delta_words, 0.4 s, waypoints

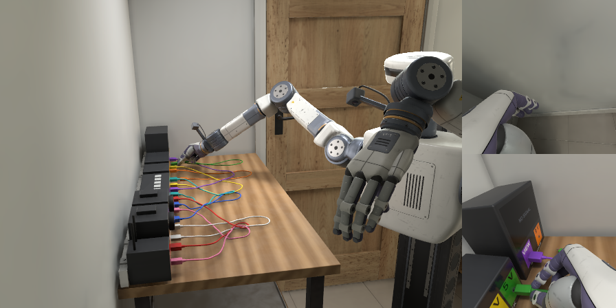R -235 512 1591, -74 66 -10, -14 -1 99, 0, tips 13 41 124, 17 56 126, 6 43 68, -9 40 60, -21 40 54. L 201 272 548, 0 100 0, 77 0 64, 96, tips 15 12 123, 21 -106 124, 4 -106 125, -13 -107 122, -28 -104 102. Base. Camera 551, -1 29 96, 100 2 0

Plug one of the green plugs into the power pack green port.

R left 9 down 4 near 9 ccw 1 open 1t504522491i503476490m500500496r499501497l500501497 L left 2 down 1 near 1 tipaway 0 B500500500
